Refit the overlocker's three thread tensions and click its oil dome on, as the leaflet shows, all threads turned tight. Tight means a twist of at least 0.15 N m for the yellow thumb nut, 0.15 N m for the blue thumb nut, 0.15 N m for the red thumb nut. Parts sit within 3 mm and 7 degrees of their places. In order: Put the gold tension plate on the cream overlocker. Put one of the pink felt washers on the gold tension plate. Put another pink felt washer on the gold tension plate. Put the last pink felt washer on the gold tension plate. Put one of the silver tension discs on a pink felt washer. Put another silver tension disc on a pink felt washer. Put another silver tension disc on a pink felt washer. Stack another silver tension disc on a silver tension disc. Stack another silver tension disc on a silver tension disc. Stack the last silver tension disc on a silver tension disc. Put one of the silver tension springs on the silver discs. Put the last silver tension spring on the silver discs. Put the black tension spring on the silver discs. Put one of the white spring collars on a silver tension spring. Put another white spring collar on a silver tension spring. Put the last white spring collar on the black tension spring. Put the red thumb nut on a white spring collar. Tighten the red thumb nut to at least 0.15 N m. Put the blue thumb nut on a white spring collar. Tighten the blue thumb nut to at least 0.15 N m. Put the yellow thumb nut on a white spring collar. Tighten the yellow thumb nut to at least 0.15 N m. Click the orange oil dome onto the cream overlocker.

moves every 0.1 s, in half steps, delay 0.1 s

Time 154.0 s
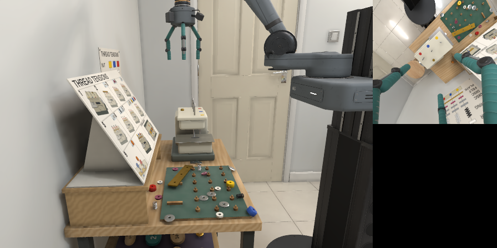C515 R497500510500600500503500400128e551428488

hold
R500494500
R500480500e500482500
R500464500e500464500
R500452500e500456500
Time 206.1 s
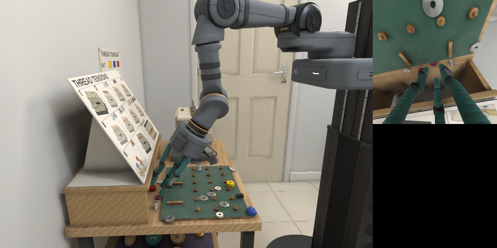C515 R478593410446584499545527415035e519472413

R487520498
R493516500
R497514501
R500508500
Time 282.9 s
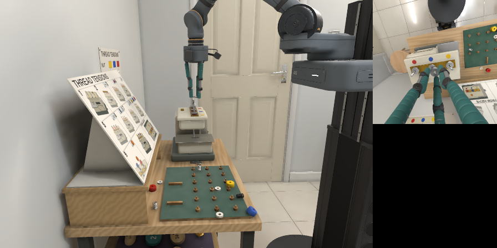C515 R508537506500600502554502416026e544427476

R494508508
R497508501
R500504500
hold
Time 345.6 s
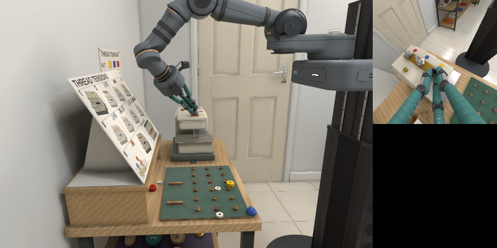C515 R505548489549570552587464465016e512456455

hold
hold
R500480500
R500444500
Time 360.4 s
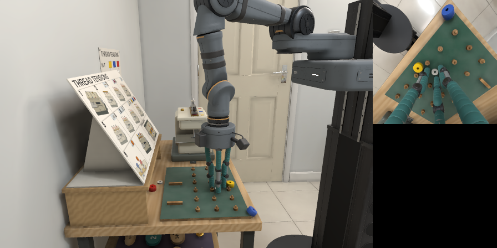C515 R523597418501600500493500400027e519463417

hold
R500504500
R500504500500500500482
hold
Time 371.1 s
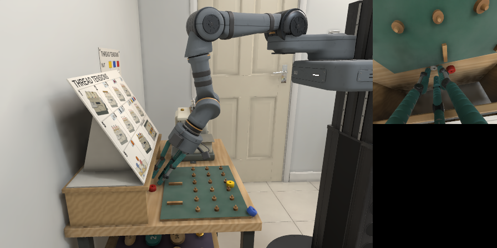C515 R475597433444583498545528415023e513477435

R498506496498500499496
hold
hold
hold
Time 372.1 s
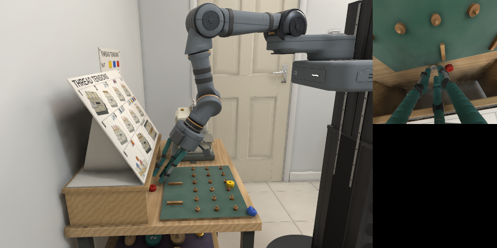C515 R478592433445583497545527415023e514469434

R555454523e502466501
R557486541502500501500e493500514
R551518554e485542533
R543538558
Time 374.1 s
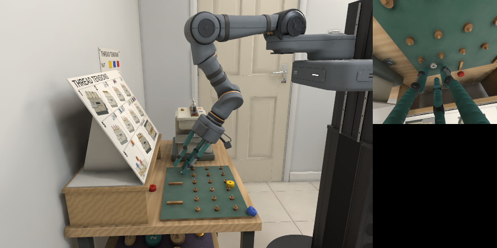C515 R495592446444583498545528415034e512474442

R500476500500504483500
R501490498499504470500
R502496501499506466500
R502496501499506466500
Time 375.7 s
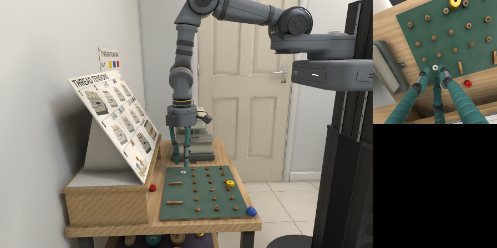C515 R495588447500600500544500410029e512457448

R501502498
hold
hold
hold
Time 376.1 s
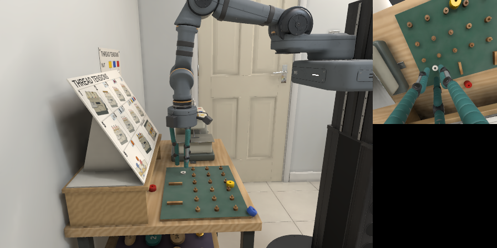C515 R496589446500600500544500410029e512457448

R498516499
R497530501501500498500
R499534502
R500530500
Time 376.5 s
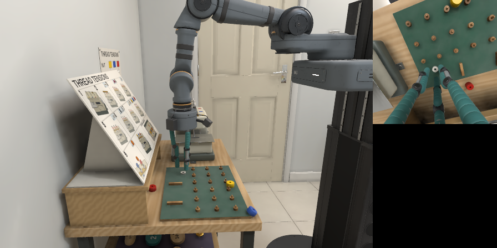C515 R495593446501600500544500410029e511462448

R500524500
R500516500
R500508500
hold
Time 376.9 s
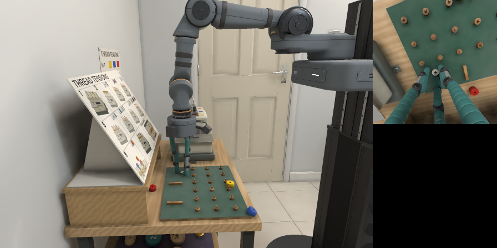C515 R495597446501600500544500410029e511466448

hold
R500506500500500500490
R500506500500500500490
R500506500500500500490
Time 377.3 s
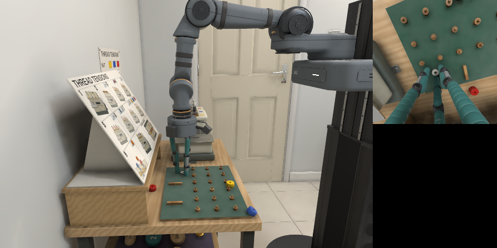C515 R496597446501600500544500410024e511466448

R500504500500500500486
hold
hold
R500504500
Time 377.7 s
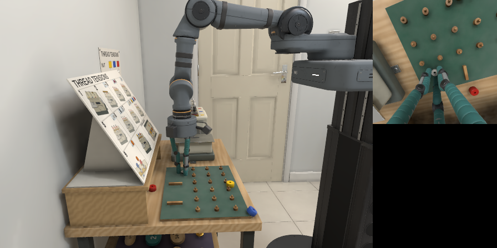C515 R495597446501600500544500410018e511466448

hold
hold
hold
R500488500
R500472500
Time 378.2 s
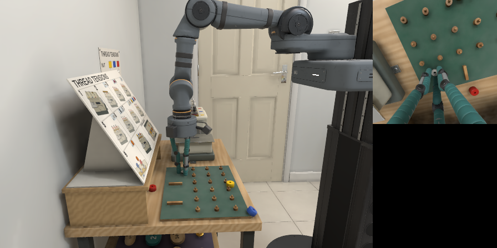C515 R496597446501600500544500410017e511465448

R503446507
R506426516
R509416530
R512414542
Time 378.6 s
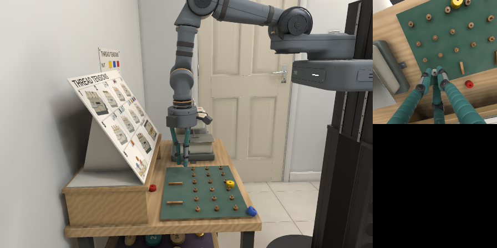C515 R496584449500600500545500410017e514451451

R512414549
R514414551
R514414551
R514414551
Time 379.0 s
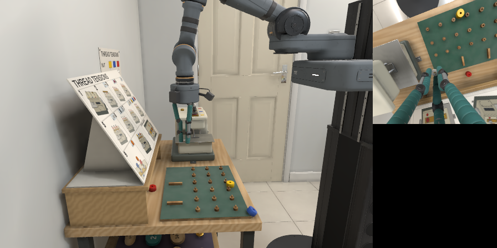C515 R499565459500600500544500410017e523434459

R514414551
R515414553
R516420559
R518430566501500498500
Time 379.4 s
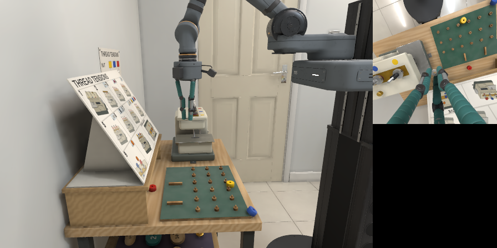C515 R501547470500600500544500410017e535422467

R521450579
R521468587
R518486573
R513496552
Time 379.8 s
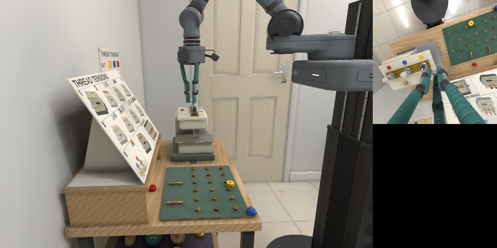C515 R505537486500600500545500410017e543417477

R508504527
R502508511
R501508503
hold
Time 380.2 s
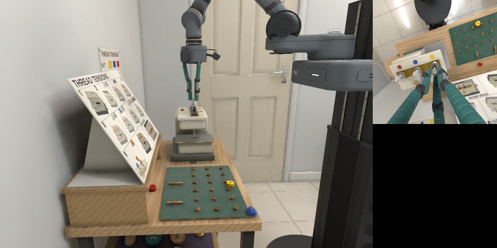C515 R507538491500600500544500410017e542418480

hold
hold
hold
R500506500
R500512500500502500500
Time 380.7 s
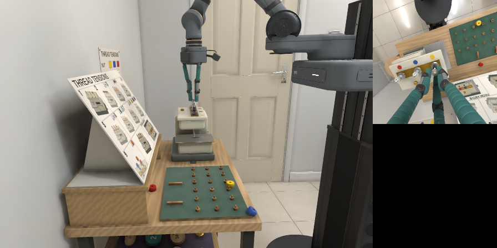C515 R507539491500600500544500410017e542418480

R500512500500514500500
R500508500500528500500
R500508500499534502500
R500508500499534502500
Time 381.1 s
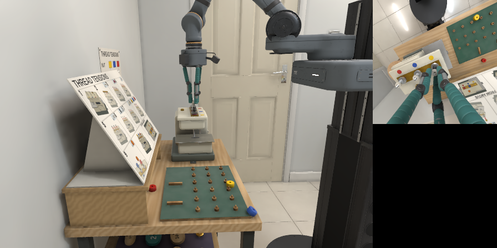C515 R507541491500600500528500404017e541419480

R500506500500532500500
R498506499500530500500
R500504500500520500500
hold
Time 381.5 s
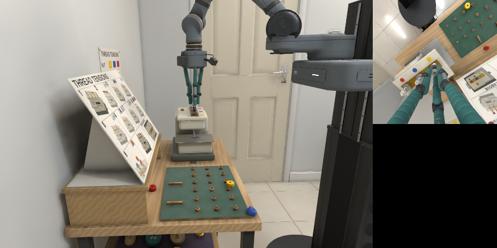C515 R507542491500600500508500400017e540420480

R500500500
hold
R500502500
R500508500
R500514500
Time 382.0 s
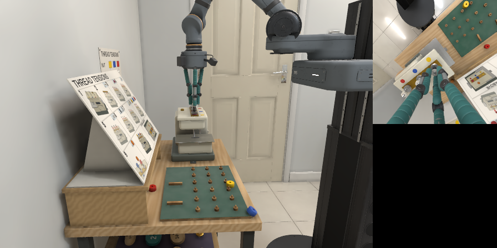C515 R507543491500600500508500400017e539420480

R500512500
hold
hold
hold
R500500500500500500510
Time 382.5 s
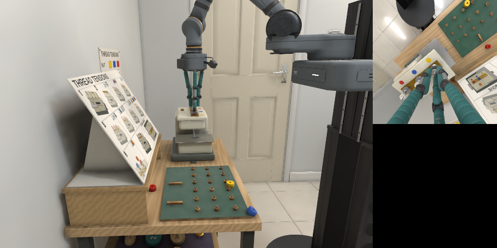C515 R507544491500600500508500400017e538421480

hold
hold
hold
hold
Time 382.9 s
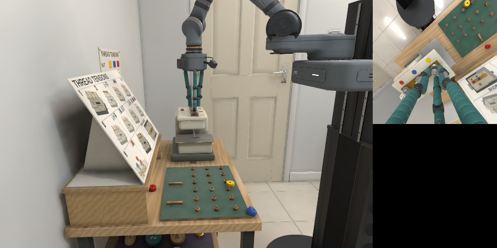C515 R507544491500600500508500400028e538421480

hold
R498486496500502500500
R496462488501504503500
R491460467500518510513
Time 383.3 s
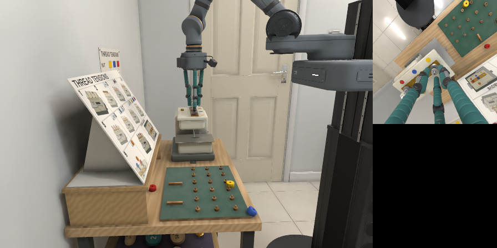C515 R506541490499600500506500400028e541419478

R485484437499544519500
R477512419498560525500
R473528414495564525500
R477532424495566525500
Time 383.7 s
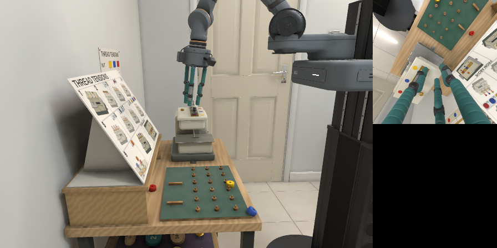C515 R502541474483599502468496405041e543417466

R484530448496568524500
R487536455496564524500
R482548442493556524500
R477560427493550524500
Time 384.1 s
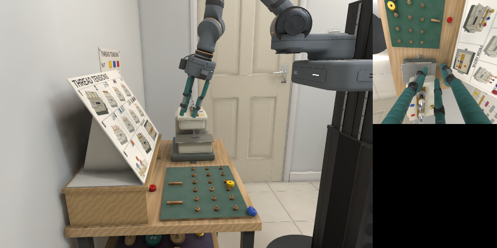C515 R498550463468594510430484431041e535422455

R476566421492544526500
R476568421490538529500
R476566421488532533500
R476566421485526536500
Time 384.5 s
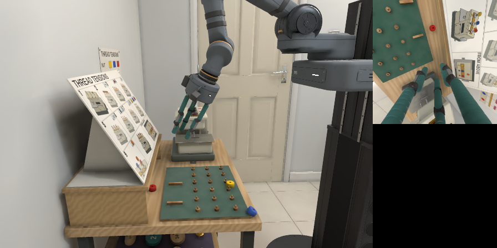C515 R493565446453587515418464456041e523441435

R476568418481520535500
R476566418474516538500e483630428
R477562424469514539500e492636441
R478554437461512539500e500632476
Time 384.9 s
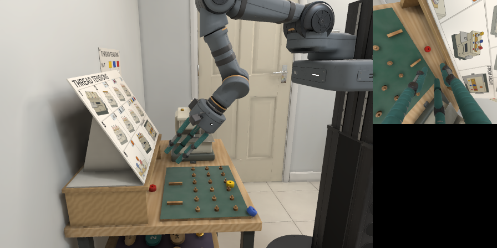C515 R488578429433574509427436476041e519468419

R479542452454512539500
R477532470463510530500
R464532485
R457534495495500504500
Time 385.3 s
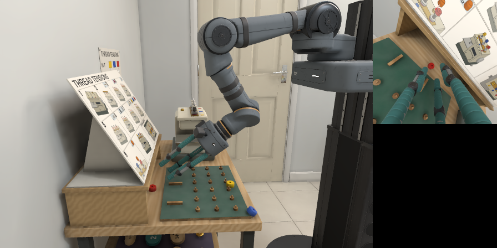C515 R482586422419559498441419498041e521488420

R460532499
R471524500
R481514499
R490506500
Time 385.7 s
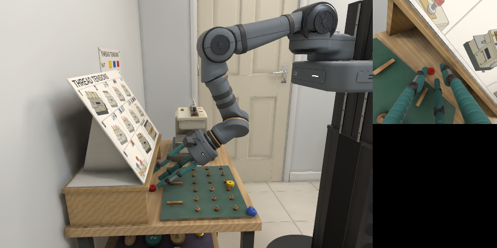C515 R476592422419558498442419498041e520491421

R494504501
hold
R500500500
hold
hold
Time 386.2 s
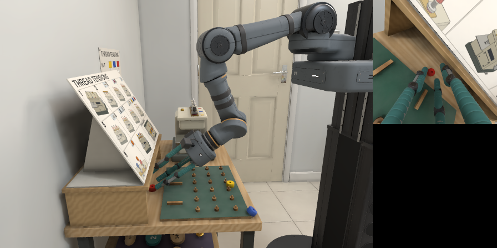C515 R475592422419559498441419498041e520491421

R490506500
R481514499
R480516501
R486512500
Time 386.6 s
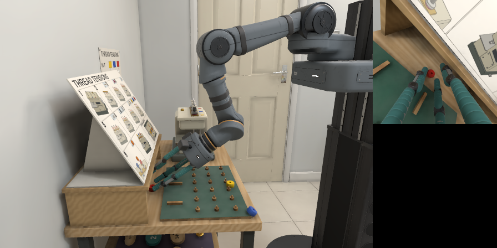C515 R472595422419559498441419498041e520493422

R491510499
R497512501
hold
hold
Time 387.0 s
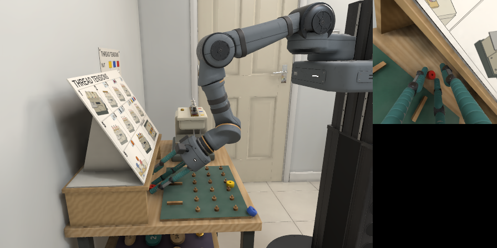C515 R471596422419558497442419498041e520494422

hold
R500504500500500500483
hold
hold
hold
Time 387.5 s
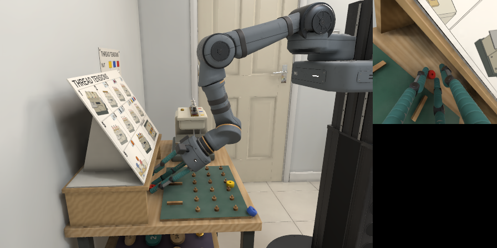C515 R471597422419558497442419498031e520495422

hold
hold
hold
hold
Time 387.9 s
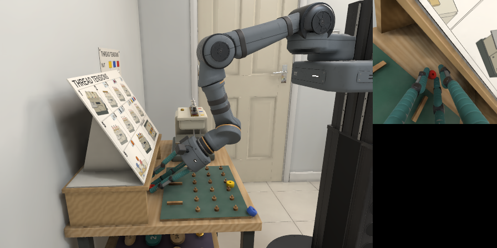C515 R471597422419558497442419498030e520495422

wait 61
R517484500
R538466501
R557454502500500500504
R566452506500500500490
